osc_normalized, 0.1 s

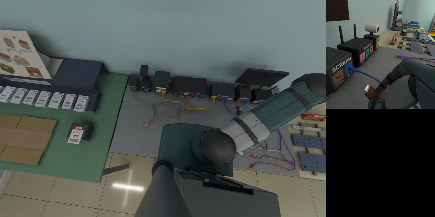R 371 -332 46, 58 1 -81, 2 -100 0, 7, tips 16 30 125, 16 61 126, 7 44 65. Base. Head 9 69. Camera -5 181 903, 36 5 -93, 15 -99 0

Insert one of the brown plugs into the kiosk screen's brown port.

[0.032, -0.002, -0.034, -0.005, -0.029, -0.006, 1.00, 0.000, 0.000, 0.000, 0.000, 0.000, 0.000, 0.000, 0.000, 0.000, 0.000, 0.000, 0.000, 0.000, 0.000]
